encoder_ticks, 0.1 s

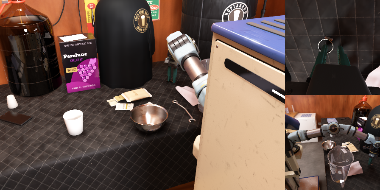R joints 92 71 -32 44 33 68 31, -5 -864 27, -2 -7 -100, -57 82 -5, 23. Torso joints 678. Camera 629 403 716, -29 -82 -49, -94 34 -1
3094,2852,1684,2545,2418,2820,2398,23,678

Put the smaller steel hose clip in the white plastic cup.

3094,2860,1687,2547,2419,2810,2397,0,678
